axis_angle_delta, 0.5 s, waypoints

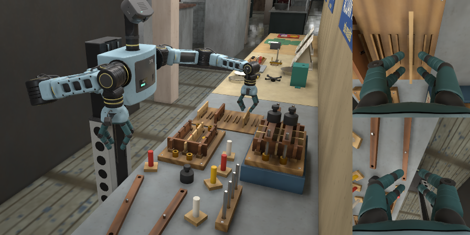R 272 -500 217, 0 0 -100, -94 -34 0, 28, tips 19 -22 131, 19 22 131, -19 22 131, -19 -22 131. L 549 336 82, 0 0 -100, 100 0 0, 26, tips 19 21 132, 19 -21 131, -19 -21 131, -19 21 131. Base. Camera 797 -1253 693, -36 85 -39, 92 39 0

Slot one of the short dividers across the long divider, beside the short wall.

right position: 0.0 0.1 0.0; thumb: 0.0 0.0 0.0; index: 0.0 0.0 0.0; middle: 0.0 0.0 0.0; ring: 0.0 0.0 0.0
left position: 0.1 0.2 -3.4; gripper: 2.6; thumb: 0.0 0.0 0.0; index: 0.0 0.0 0.0; middle: 0.0 0.0 0.0; ring: 0.0 0.0 0.0
